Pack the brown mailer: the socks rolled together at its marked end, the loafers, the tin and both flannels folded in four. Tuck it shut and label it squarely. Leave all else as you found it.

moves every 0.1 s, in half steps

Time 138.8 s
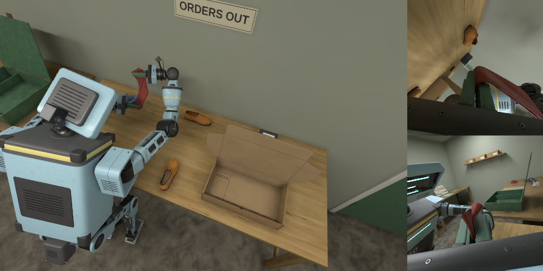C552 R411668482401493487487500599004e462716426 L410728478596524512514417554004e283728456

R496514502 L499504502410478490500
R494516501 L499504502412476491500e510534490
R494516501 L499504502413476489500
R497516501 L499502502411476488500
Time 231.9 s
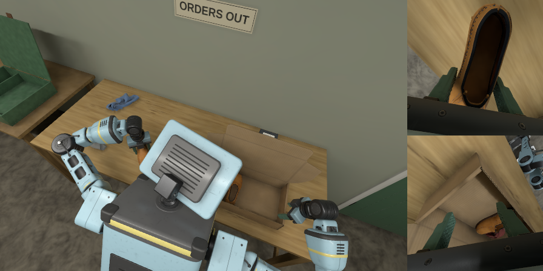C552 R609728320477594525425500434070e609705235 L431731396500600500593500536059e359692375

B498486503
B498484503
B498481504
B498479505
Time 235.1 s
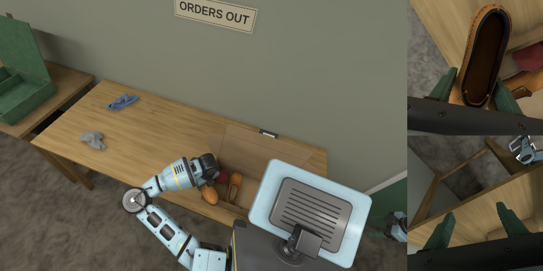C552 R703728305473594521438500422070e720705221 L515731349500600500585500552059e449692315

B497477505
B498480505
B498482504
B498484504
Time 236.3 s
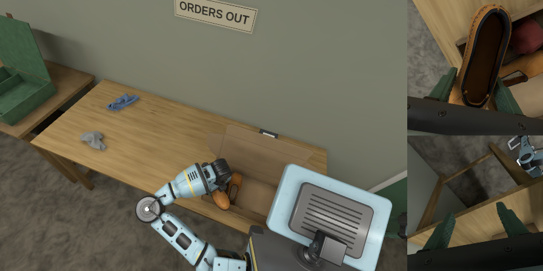C552 R718728305473594520440500420070e735705222 L528731343500600500584500554059e462692308

B504496512
B504496513
B504496512
B502498508
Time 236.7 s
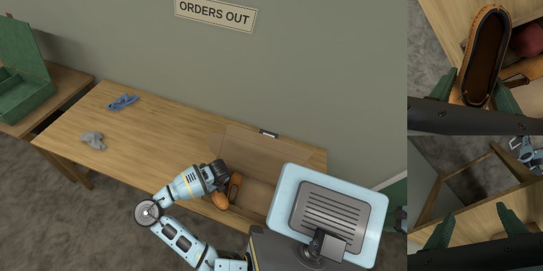C552 R717728312472594519443500418070e737705229 L526731342500600500582500558059e461692304

hold
hold
hold
hold
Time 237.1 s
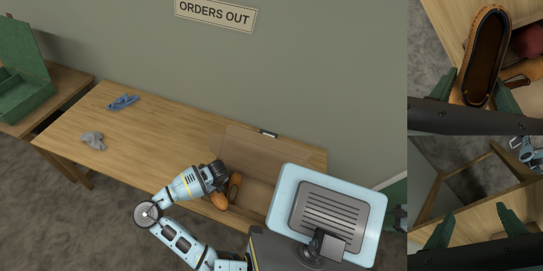C552 R716728312472594519444500417070e738705230 L526731342500600500581500558059e461692304

hold
hold
hold
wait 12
L511498502500506500500
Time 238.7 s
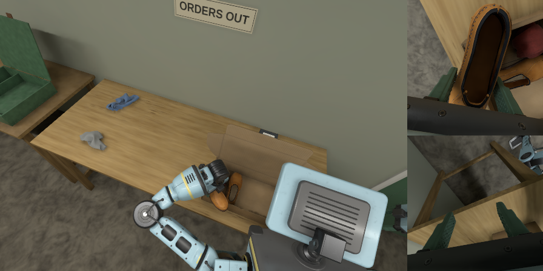C552 R716728312472594519444500417070e738705230 L526731342500600500582500558059e461692304

L524500507500514500500
L537500510500522500500
L544498513500528500500
L546498514500530500500
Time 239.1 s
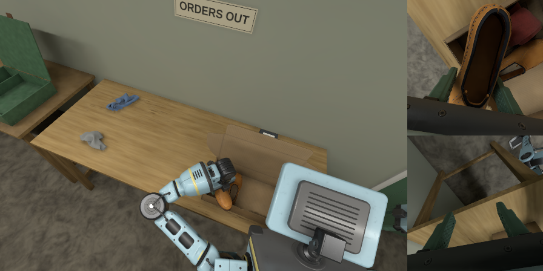C552 R716728312472594519444500417070e738705230 L534731344500600500591500542059e466691311

L546500514500528500500
L547500513500528500500
L547498513501528498500
L547498513501528498500e536490532
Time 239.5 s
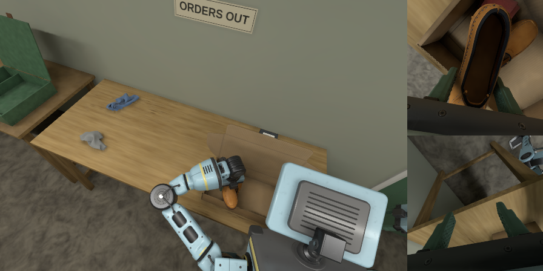C552 R716728312472594519444500417070e738705230 L543731347500600500597500524059e473690319

L549500514500530500500e538492533
L551500513500530500500e542492534
L553502512500528500500
L555502511500528500500
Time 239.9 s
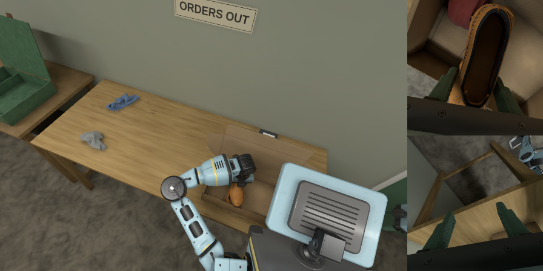C552 R716728312472594519444500417070e738705230 L556731350500600500600500499059e483689326

L558504511500528500500
L561506510501528498500
L564508509501528498500
L559508509500526500500
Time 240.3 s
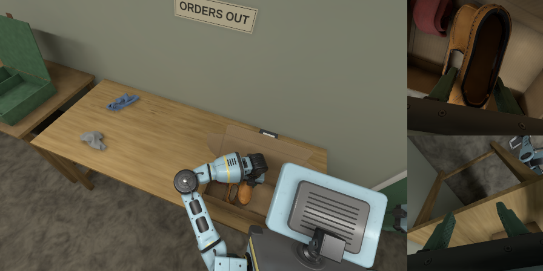C552 R716728312472594519444500417070e738705230 L570733353500600500597500477059e494689334

L553506507500524500500
L543506505500518500500e540496515
L531504504501512498500
L515500503501506498500
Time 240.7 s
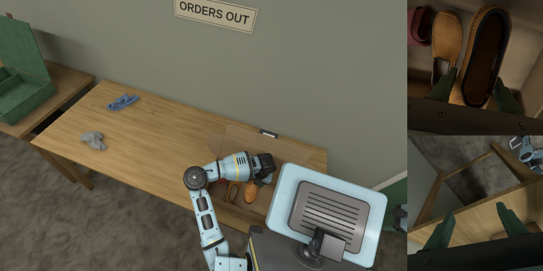C552 R716728312472594519444500417070e738705230 L578734354500600500594500465059e503689338

hold
hold
L500512500
L500526500
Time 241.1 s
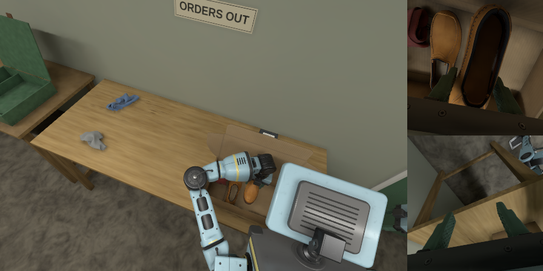C552 R716728312472594519444500417070e738705230 L578736354500600500594500465059e504690338

L498540499
L498550499
L500554500
L502552501500502500500
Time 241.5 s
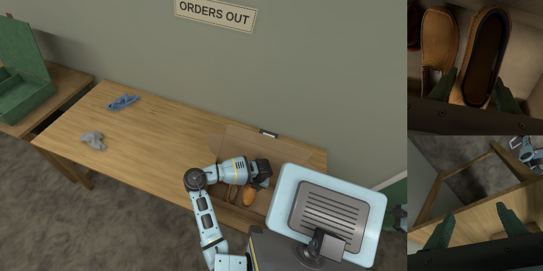C552 R716728312472594519444500417070e738705230 L578747354500600500594500465059e503696338

L500554500e499524502
L500554500e497522501
L499548502e502520501
L500542500
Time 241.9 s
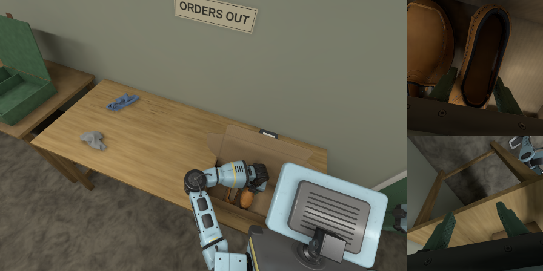C552 R716728312472594519444500417070e738705230 L578759354500600500593500464059e503701339

L500532500
L500522500
L500510500
hold
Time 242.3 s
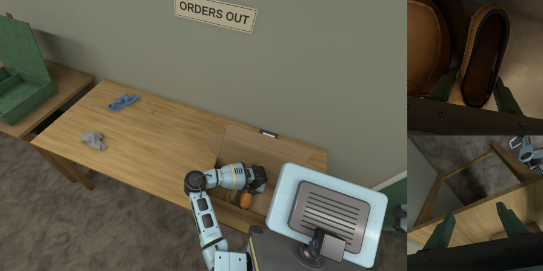C552 R716728312472594519444500417070e738705230 L578763354500600500593500464059e503704339

L500500500
hold
L500500500500500500510
L500500500500500500509
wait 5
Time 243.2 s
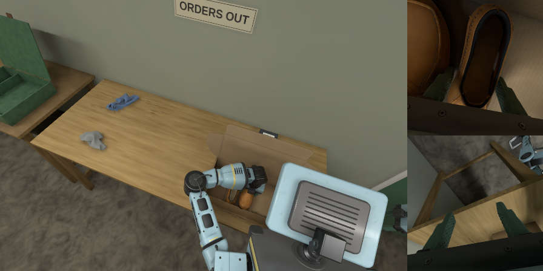C552 R716728312472594519444500417070e738705230 L578763354500600500593500464068e503704339

L500478500
L500454500
L500430500
L498416499
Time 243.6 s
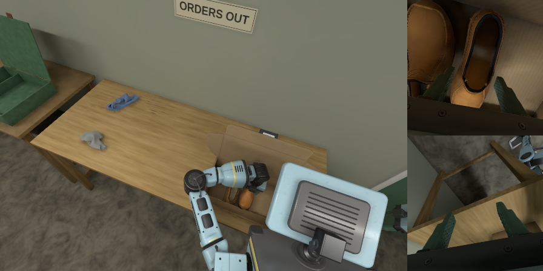C552 R716728312472594519444500417070e738705230 L578754354500600500593500464068e503700339

L495410497500496500500e495450494
Re499498502 L488418492500490500500e490452490
L476438481504480498500e472464484
L466456472505470496500
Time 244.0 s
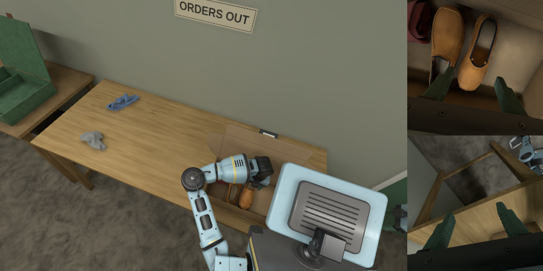C552 R717728312472594519444500417070e738705230 L575736352501600502596500472068e500690336

L459462467507466497500
L456466468507466497500
L453476473503466495500
L449484480499466494500
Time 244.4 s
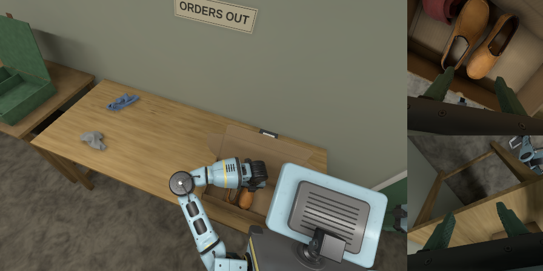C552 R716728312472594519444500417070e738705230 L567730346503600507600498495068e489687330

L444492486497466493500
L442498489495466494500
L439500490493466493500
L440500493493466493500e442510451
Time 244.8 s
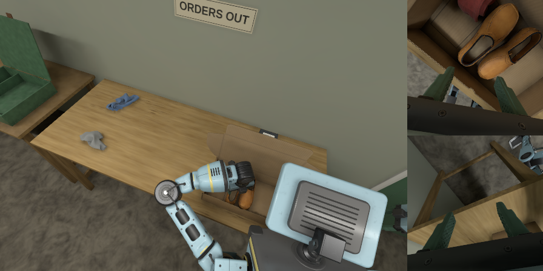C552 R716728312472594519444500417070e738705230 L553728342507600505597492525068e476689321

L440500493492468494500e446506448
L440500493493466495500
L439500490495466494500
L441500491495466494500
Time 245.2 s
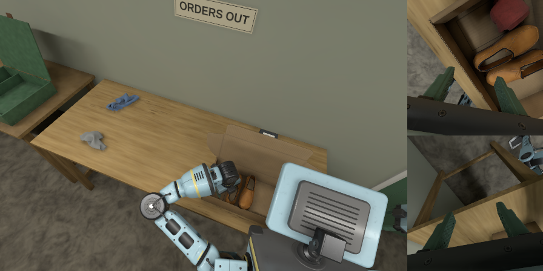C552 R716728312472594519444500417070e737705230 L539728340511599503586489549068e464691309

L440500493493466493500
L440500493493466493500
L440500493495466494500
L440500493493468495500
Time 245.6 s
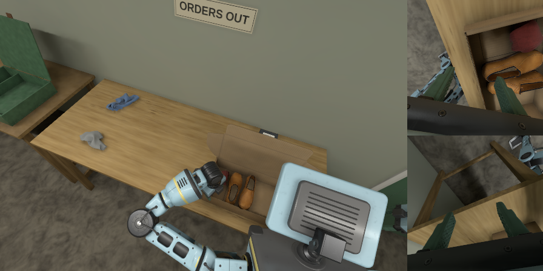C552 R716728312472594519444500417070e737705230 L526728338517599501570487571068e456695296

L440500493493466495500
L440500493495466494500
L441498491493466493500
L441498491493466493500
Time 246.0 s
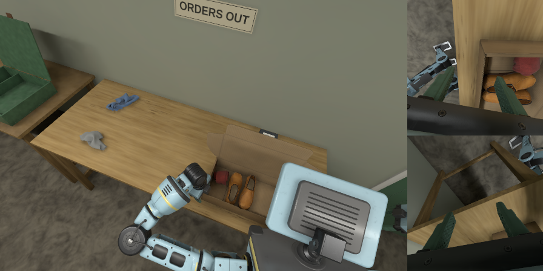C552 R716728312472594519444500417070e737705230 L513728337521598501548488587068e451699283

L440500493495466494500
L440500493495466494500
L441500494495466494500
L440500493495468494500
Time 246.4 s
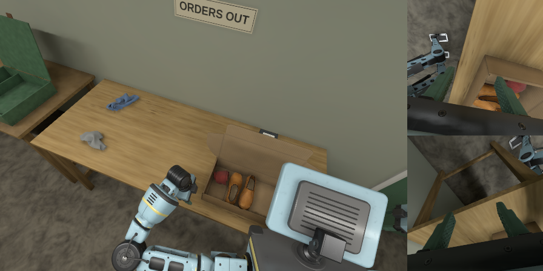C552 R716728312472594519444500417070e737705230 L499728335526596503523490597068e448702271

L440500493492466494500
L440500493492466494500
L441500494495466494500e498514464
L441500494495466494500e497514469
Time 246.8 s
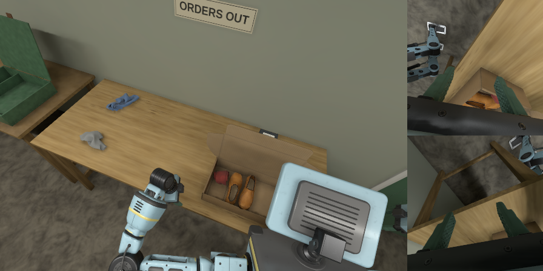C552 R716728312472594519444500417070e738705230 L486728333530595506497495600068e448704262

L444498493495470494500e497508472
L450498495496474495500e500504476
L462502496497478498500e500504483
L473502496497484498500e500504490
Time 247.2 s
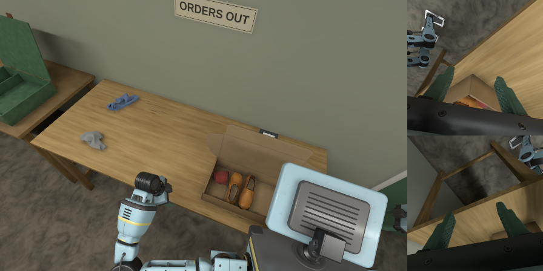C552 R716728312472594519444500417070e738705230 L475728332533594509476499597068e448705257

L487500498e498502496
L497500501500498500500
hold
L500500500
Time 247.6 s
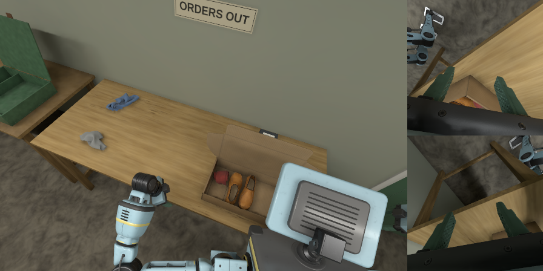C552 R716728312472594519444500417070e738705230 L473728332533594509473500596068e448706256

hold
B500502499
B501506497
B502510495
B502514493
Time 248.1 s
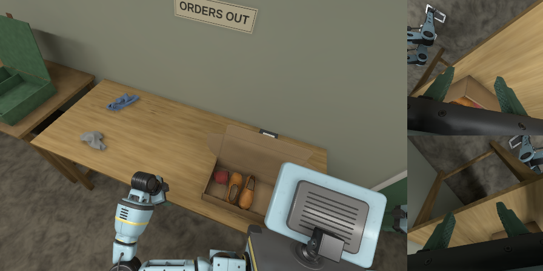C552 R716728312472594519443500418070e735705229 L473728333533594509473500596068e446706258

B503518491
B503522489
B504525488
B505528487
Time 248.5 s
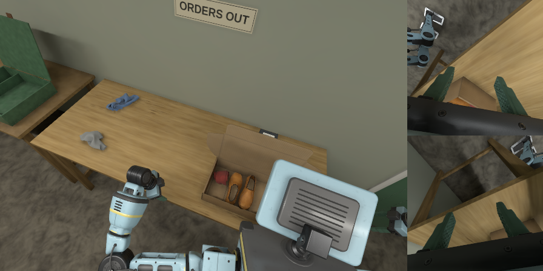C552 R708728310472594520440500420070e726705227 L466728339533594508477500597068e437706265

B505531485
B505533484
B505534483
B506536482
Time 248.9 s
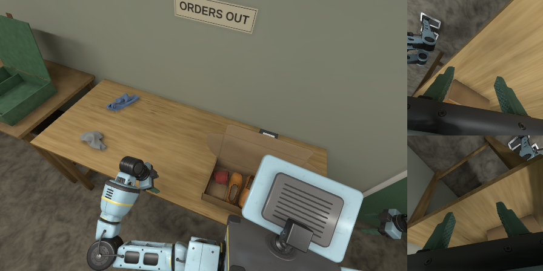C552 R699728308473594521437500422070e711705224 L458728348534594507481500598068e425706276

B506537482
B506537482
B506537482
B506536482
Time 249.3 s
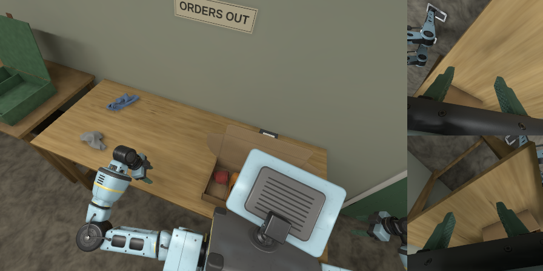C552 R686728306475594523433500426070e694705221 L448728359534594505486500599068e411706289

B506535483
B506534483
B505532484
B505530485
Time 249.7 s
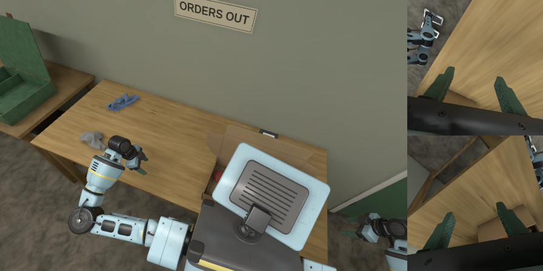C552 R673728305476594524428500430070e678705220 L439728372534594503492500600068e399706303

B504527487
B504524489
B503521490
B503517491
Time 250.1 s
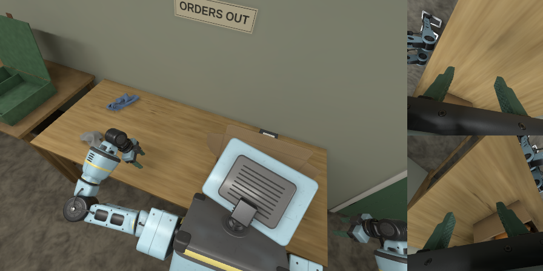C552 R665728304477594525426500433070e666705219 L433728380534594501496500600068e391706312

B502513493
B501509496
B501505498
B501502498
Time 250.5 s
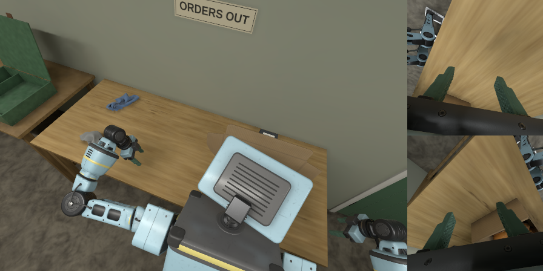C552 R662728304477594526425500434070e662705219 L431728383534594501498500600068e388706316

B501504493
B503510484
B506517476
B508522468
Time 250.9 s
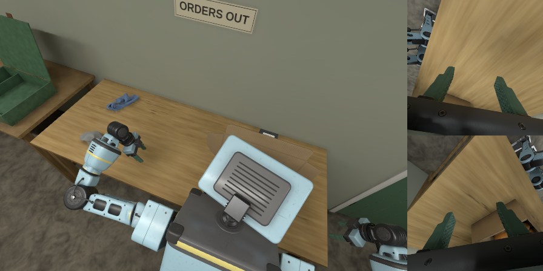C552 R661728300478594527422500437070e657705216 L434728390534594500502500600068e387706325

B509526462
B510530456
B511532452
B512534450
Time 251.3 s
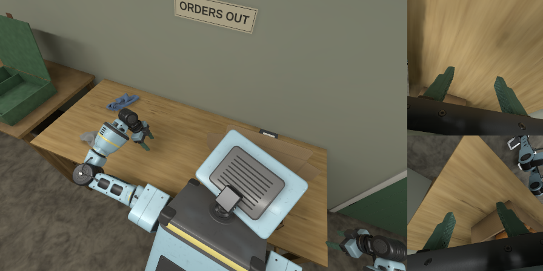C552 R654728290482594529414500448070e639705207 L441728409534594495515500599068e386706351

B513534450
B513534450
B512532451
B511530455
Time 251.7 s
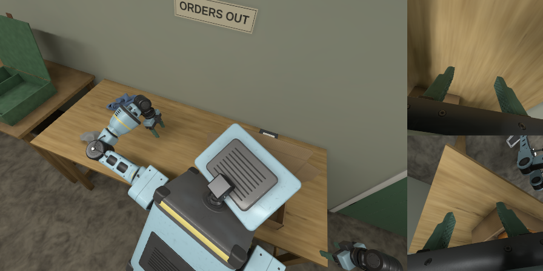C552 R645728281487594532407500462070e617705200 L453728431533594490530500595068e389706382

B509527460
B508523466
B506518473
B504512482
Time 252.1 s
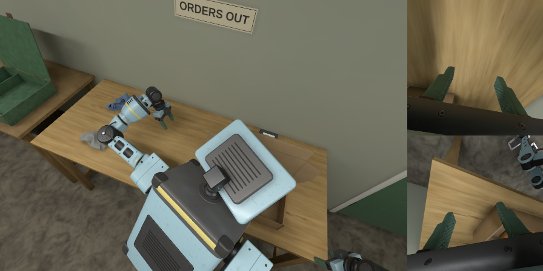C552 R638727275490594533404500471070e601705197 L462728443532594486540500592068e395706402

B502506490
hold
L501498498
hold
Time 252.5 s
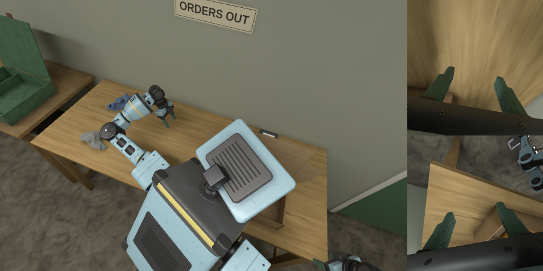C552 R636728273491594533403500474070e599705197 L465728446531594486542500591068e396706405

hold
hold
L521504497498504499516
L548508494499506497500
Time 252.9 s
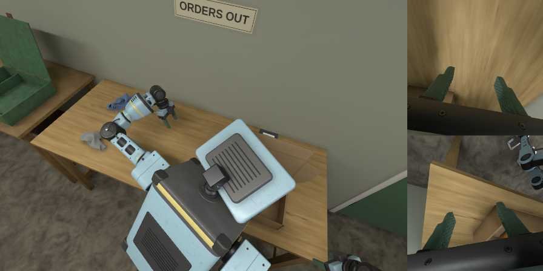C552 R636728273491594533403500474070e599705197 L468728446532594485544500590075e396705406

L572512491498510496500
L587512489496514495500
L593514488496514495500
L593516488496512495500
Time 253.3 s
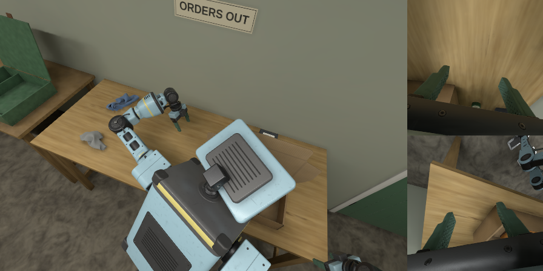C552 R636728273491594533403500474070e599705197 L487731444533592479552501585084e405703415

L593514488496514495500
L592514485499514494500
L592516483499514494500
L591514480496512495500e562490540
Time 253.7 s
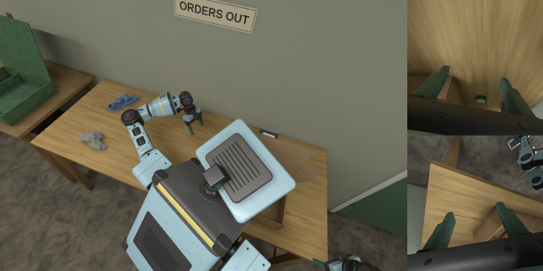C552 R636728273491594533403500474070e599705197 L507735440533591474561500579084e418701425

L590514479496510495500e563492536
L589516476498508496500e565494532
L587518472499506497500e566496528
L586516469499506497500e568496524
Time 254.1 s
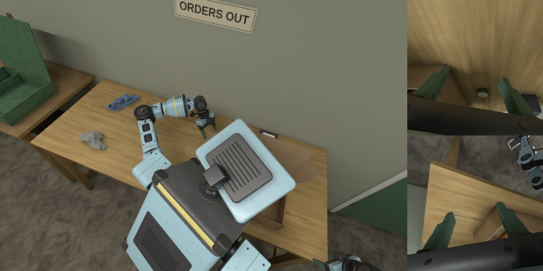C552 R636728273491594533403500474070e599705197 L525738435534589471565500576084e433699432

L586516466499506497500e570498521
L586516466498506496500e574500519
L586516466497506498500
L586518466498506499500
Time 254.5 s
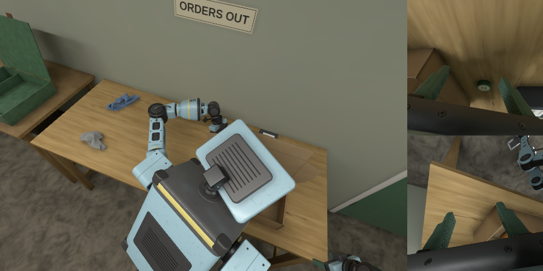C552 R636728273491594533403500474070e599705197 L546742427533588467569501572084e449699437

L587516465499506497500
L585518464499506497500
L585516464498506496500e582502497
L583516467498506496500
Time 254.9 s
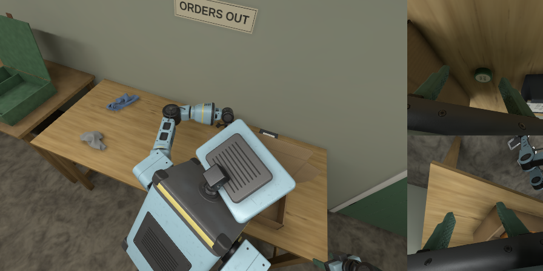C552 R636727273491594533403500474070e599705197 L566745419533587464573500569084e468700437

L578516471498504499500
L570516472498504499500
L553510478499504497500
L537508484
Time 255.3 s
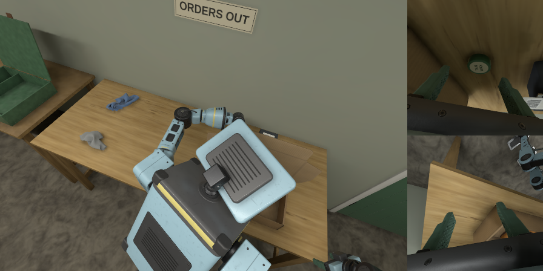C552 R636728273491594533403500474070e599705197 L578748414533587462575501566084e484703435

L519502494
hold
L500500500
hold
hold
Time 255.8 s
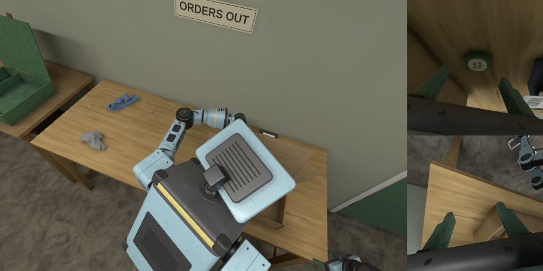C552 R636728273491594533403500474070e599705197 L581749413533587463575500566084e486703434

L504508498
L508518496
L511530491
L515536488
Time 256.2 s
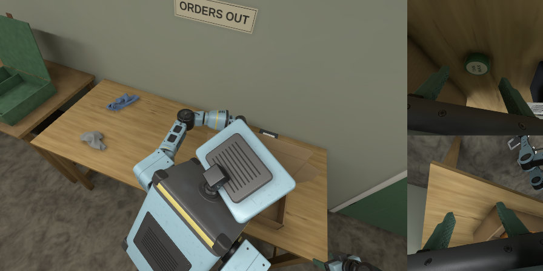C552 R636728273491594533403500474070e599705197 L583753412533587462575500566084e488705434

L516538487e519512494
L516538487e519510494
L515534488
L513532492
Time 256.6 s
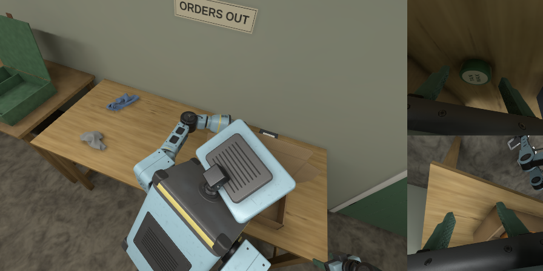C552 R636728273491594533403500474070e599705197 L586761409533587463575500566084e491708432

L510522492
L507516493
L504508498
hold
